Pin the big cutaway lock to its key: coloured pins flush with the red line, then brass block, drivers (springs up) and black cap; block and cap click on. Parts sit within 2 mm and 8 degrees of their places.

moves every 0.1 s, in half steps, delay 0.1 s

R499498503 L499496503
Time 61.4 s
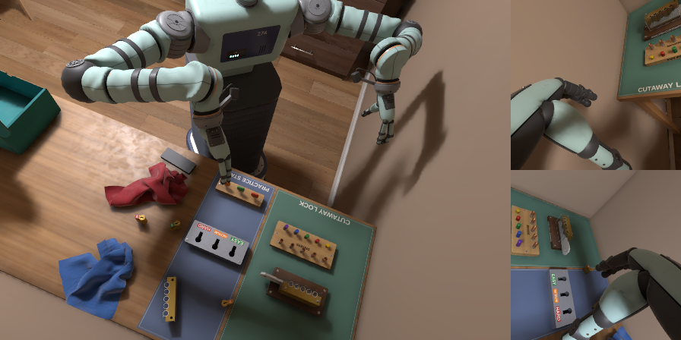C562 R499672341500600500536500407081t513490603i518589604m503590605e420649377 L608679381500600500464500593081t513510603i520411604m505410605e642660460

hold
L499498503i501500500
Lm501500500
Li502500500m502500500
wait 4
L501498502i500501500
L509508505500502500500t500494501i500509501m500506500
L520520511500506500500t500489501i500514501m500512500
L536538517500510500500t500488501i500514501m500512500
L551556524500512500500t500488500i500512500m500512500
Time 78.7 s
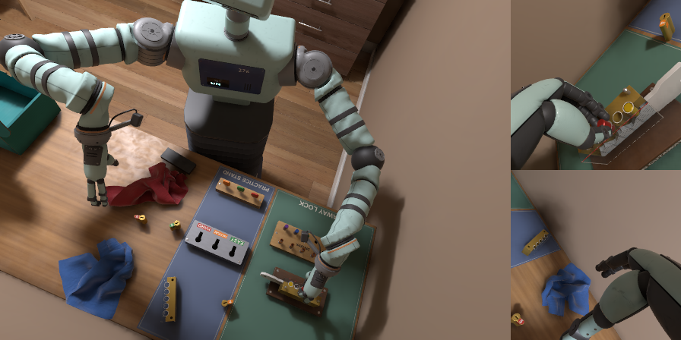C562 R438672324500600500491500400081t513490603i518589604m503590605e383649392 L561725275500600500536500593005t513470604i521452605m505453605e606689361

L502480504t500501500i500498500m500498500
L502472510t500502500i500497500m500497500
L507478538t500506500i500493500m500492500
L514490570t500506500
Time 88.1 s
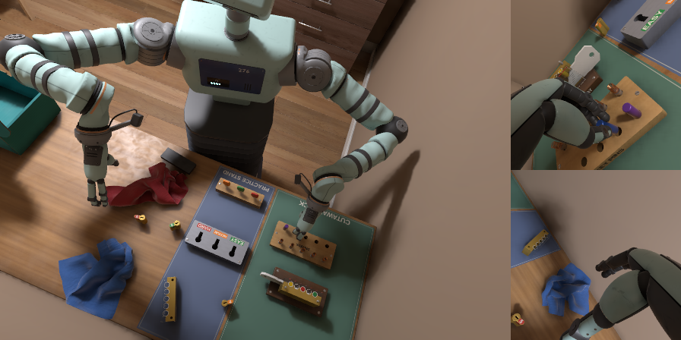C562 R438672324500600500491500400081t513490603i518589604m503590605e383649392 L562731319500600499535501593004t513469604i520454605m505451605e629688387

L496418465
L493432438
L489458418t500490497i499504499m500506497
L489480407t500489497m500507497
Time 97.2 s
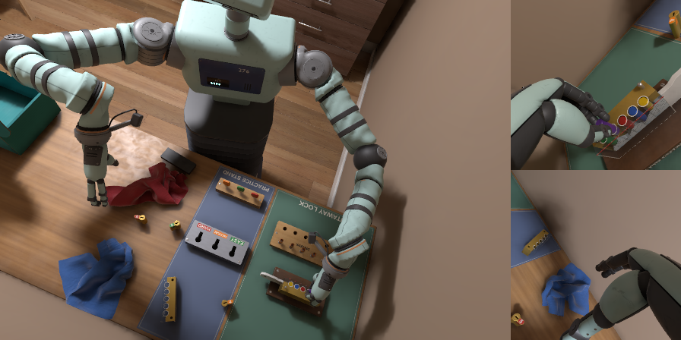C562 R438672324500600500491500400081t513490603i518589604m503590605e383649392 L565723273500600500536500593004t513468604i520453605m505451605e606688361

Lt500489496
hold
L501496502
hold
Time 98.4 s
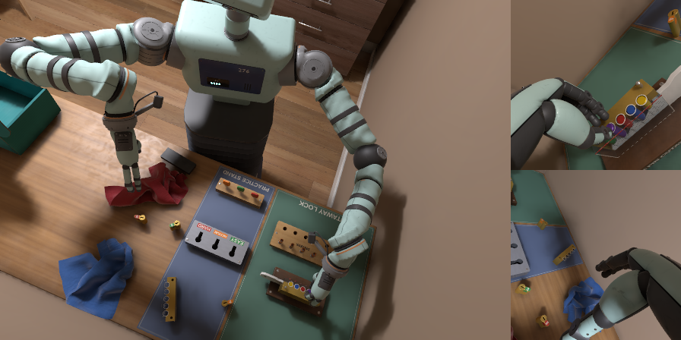C562 R456672337500600499518499402081t513490603i518589604m503590605e386648388 L566721274500600500535500594012t513472605i520449605m505447606e607687361

R577496554502466499500 L502458504513478499500t500515500i500485500m500485500
R576496552502466499500e534504457 L506460504517474499500t500518500i500483500m500483500
R570496548502468499500e534508457 L509466507519472499500t500516500i500485500m500486500
R553496538502476499500 L515470509519470499500
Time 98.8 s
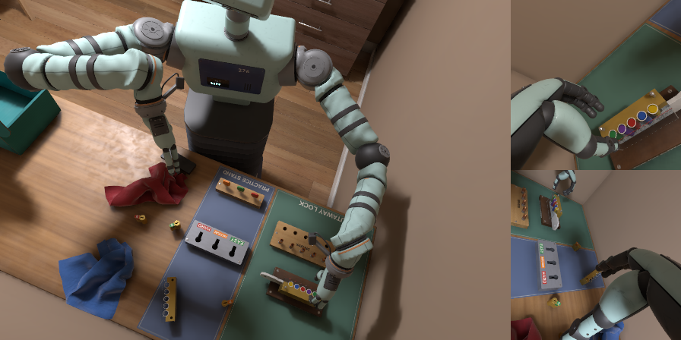C562 R471671347499600500540500408081t513490603i518589604m503590605e390648382 L566714274500599510519490598044t513488605i520433605m505431606e605682358

R532496525499486498500 L519474514519470499500
R514496513499494498500 L523480518519470499500
L526484520519470499500
L529490522519472499500
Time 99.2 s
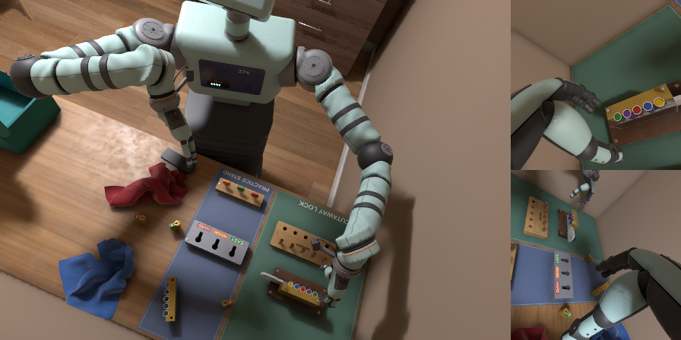C562 R477671351500600500548500412081t513490603i518589604m503590605e395648377 L572709278496596526493474596058t513496605i521426605m505425606e604675355

R499498503 L532494524516472497500
L532498524510468498500
L526496521504466500500
L524496520500466500500
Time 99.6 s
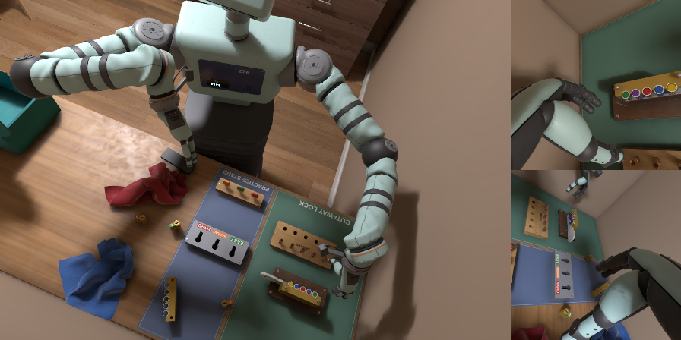C562 R477671351500600500548500412081t513490603i518589604m503590605e394648377 L579709283489594532470466589058t513496605i521426605m505425606e607673357

L524496520500466500500
L524496520500466500500
L524498520500466500500
L521498519500466500500
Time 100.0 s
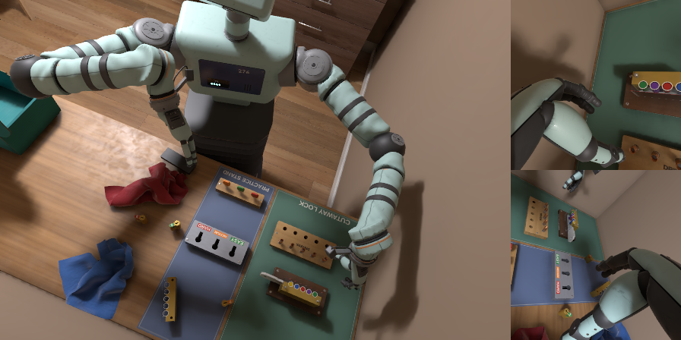C562 R477671351500600500548500412081t513490603i518589604m503590605e394648377 L584709287481594528448466578058t513496605i521426605m505425606e612671361

L520496517500468500500
L515496515500476500500
L508496509500486500500
L502496506502494499500
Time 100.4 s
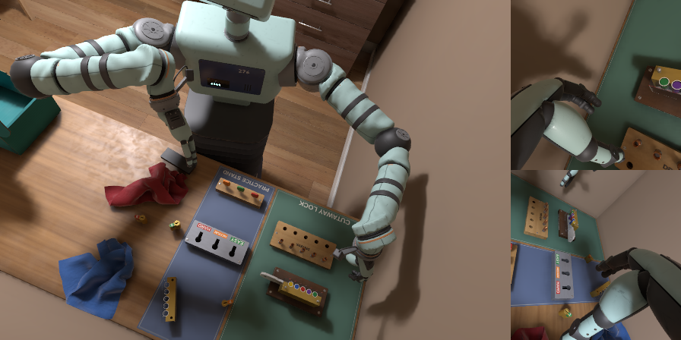C562 R477671351500600500548500412081t513490603i518589604m503590605e394648377 L587709289476594524435466568058t513496605i520426605m505425606e614669362

hold
L499496503500500500500
hold
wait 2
R500496504
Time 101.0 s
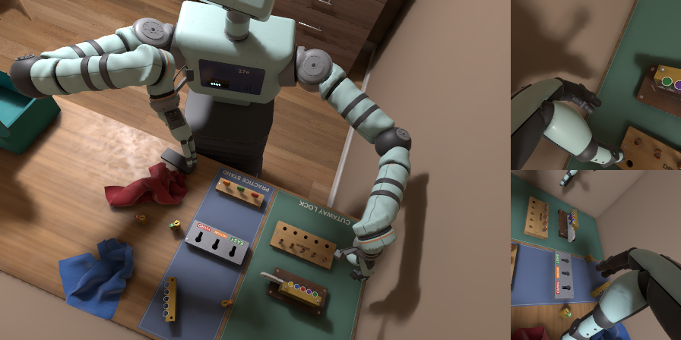C562 R477671351500600500548500412081t513490603i518589604m503590605e394648377 L587709289476594524434466566058t513496605i520426605m505425606e614669363

hold
hold
R499496503
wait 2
B500499497
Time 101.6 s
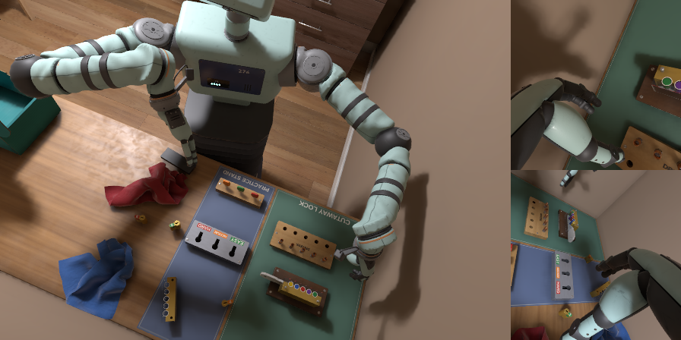C562 R477671351500600500548500412081t513490603i518589604m503590605e395648377 L587709289476594524434466566058t513496605i520426605m505425606e614669362

B500495489
L497496503 B501490477
B501486465
B500482454
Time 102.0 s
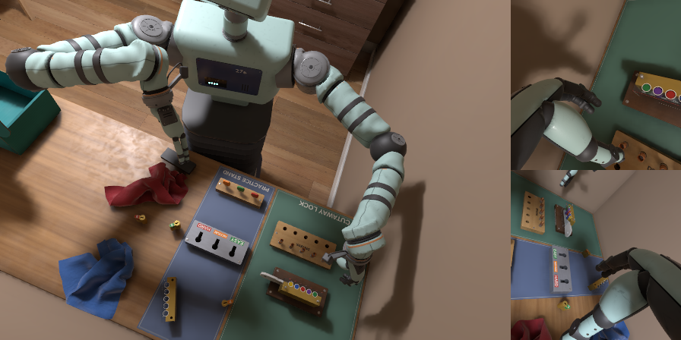C562 R471671353500600500544500410081t513490603i518589604m503590605e390648382 L577709286477594525437466570058t513496605i520426605m505425606e609669359

B500477444
B501474437
L498494505 B500472431
B500471427
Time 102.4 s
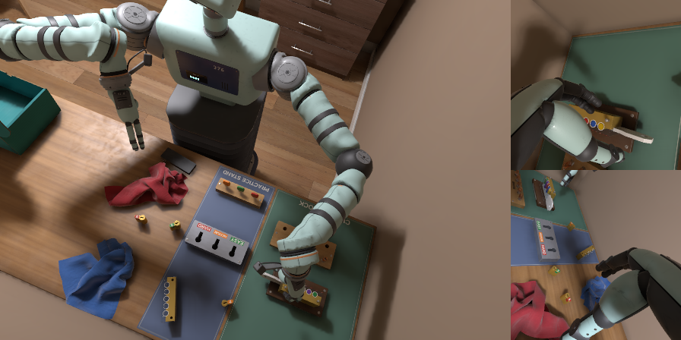C562 R440671364500600500524500403081t513490603i518589604m503590605e366648411 L530709276483594530453466581058t513496605i520426605m505425606e575669340

B500470426
B500470426
B500471428
B500473433
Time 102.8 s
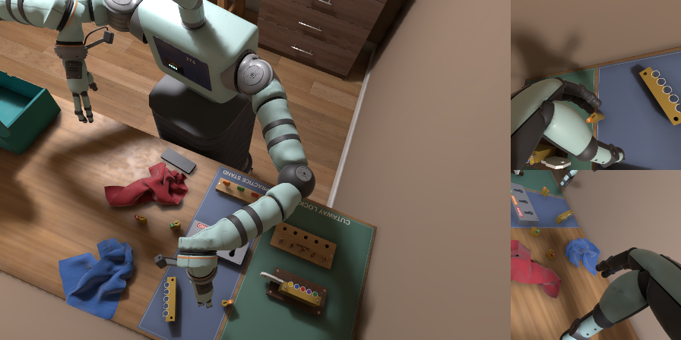C562 R413671381500600500504500400081t513490603i518589604m503590605e353648437 L484709276489594532470466589058t513496605i520426605m505425606e546669331

B500475440
B500479448
B501483457
B501487468
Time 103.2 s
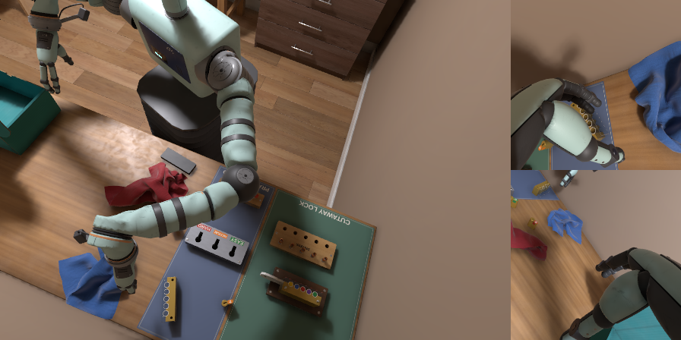C562 R393671400500600500486500401081t513490603i518589604m503590605e344648468 L444708285495594534486466593058t513496605i520426605m505425606e513669327

B500492480
hold
hold
hold
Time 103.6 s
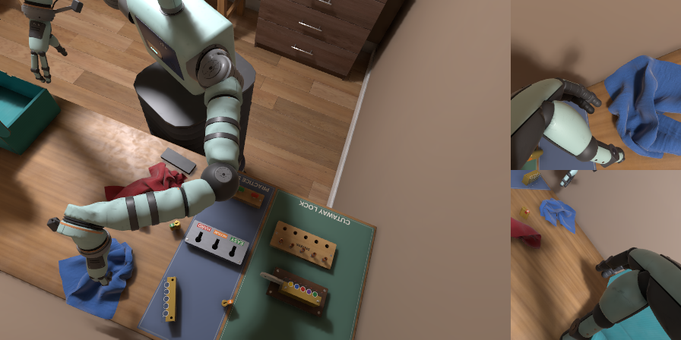C562 R388671406500600500481500402081t513490603i518589604m503590605e342648479 L434708288497594534491466594058t513496605i520426605m505425606e501669327

hold
hold
hold
hold
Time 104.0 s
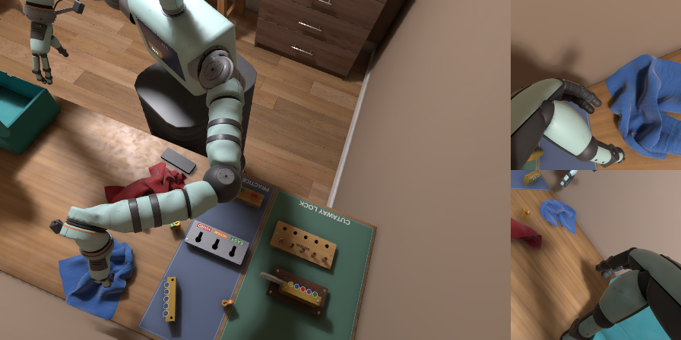C562 R389671405500600500481500402081t513490603i518589604m503590605e342648478 L434709288497594534491466594058t513496605i520426605m505425606e502669327

hold
hold
L506496500500494500500
L512496497500488500500
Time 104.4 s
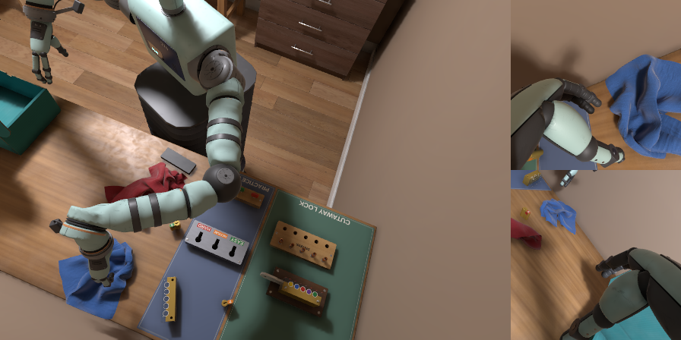C562 R389671405500600500481500402081t513490603i518589604m503590605e342648478 L435709288496594534489466593058t513496605i520426605m505425606e502669327

L519496494500478500500
L527498491500470500500
L529496488500466500500
L533496486500464500500
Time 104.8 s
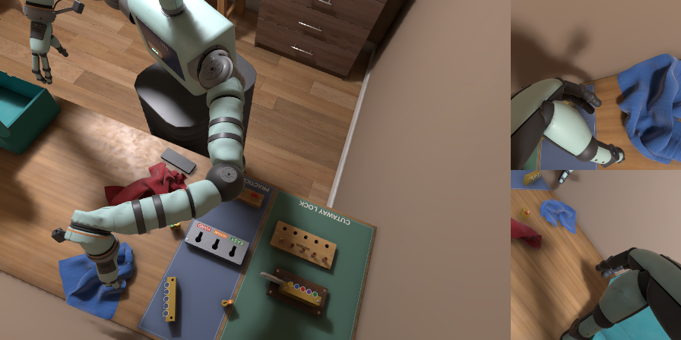C562 R389671405500600500481500402081t513490603i518589604m503590605e342648478 L439709286490594533473466590058t513496605i520426605m505425606e503668327

L531496487500464500500
L531496487500464500500
L531496487500464500500
L532496489499464498500
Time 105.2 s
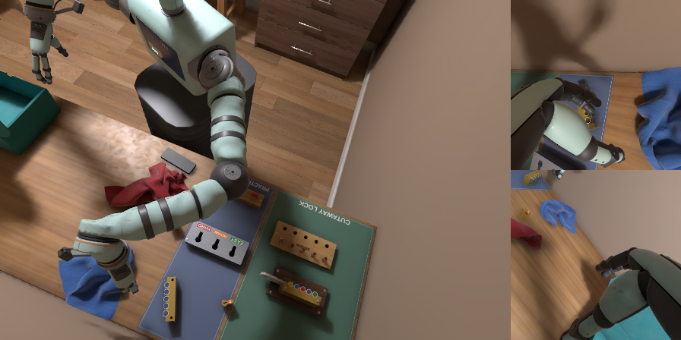C562 R389671405500600500481500402081t513490603i518589604m503590605e342648478 L446709281480594528446465577058t513496605i520426605m505425606e506665327

L532496489499464498500
L531496487500464500500
L530498489500466500500
L530496489500466500500
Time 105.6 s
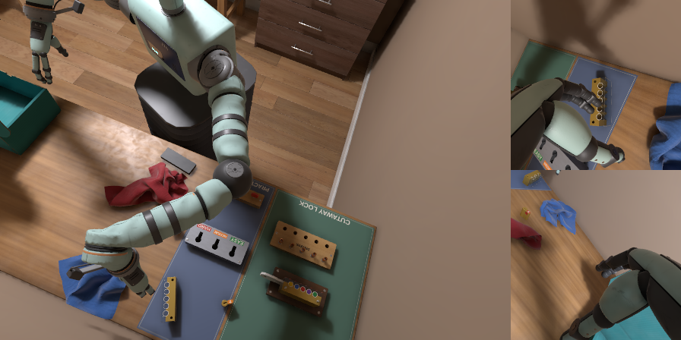C562 R389671405500600500481500402081t513490603i518589604m503590605e342648478 L452709278474594523429465561058t513496605i520426605m505425606e508663328

L530496489500464500500
L528498488500464500500
L527500491499464498500
L525502492499464498500
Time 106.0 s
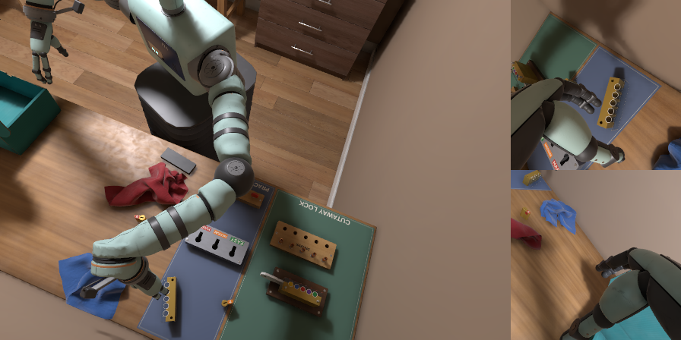C562 R389671405500600500481500402081t513490603i518589604m503590605e342648478 L458709275468594515415465539058t513496605i520426605m505425606e508662328

L525504492500464500500
L521504493500466500500e489480500
L519506494500466500500e484456503
L519508494498464501500e478444505
